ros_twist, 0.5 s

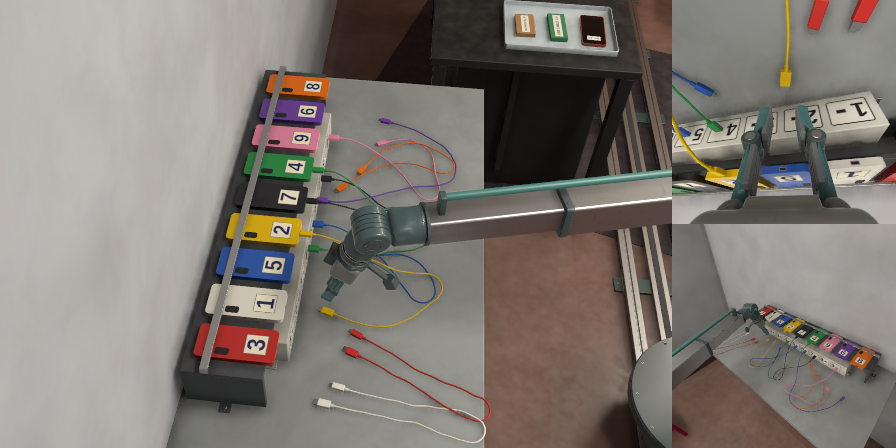R 1028 221 88, 33 -8 -94, 22 98 0, 25. Base. Camera 903 1226 1434, 8 -66 -75, -99 -11 0

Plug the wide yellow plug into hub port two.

twist: {linear: {x: 0.000, y: 0.002, z: -0.032}, angular: {x: 0.00, y: 0.00, z: 0.00}}
gripper: {position: 0.025}
cmd_vel: {linear: {x: 0.000, y: 0.000}, angular: {z: 0.000}}
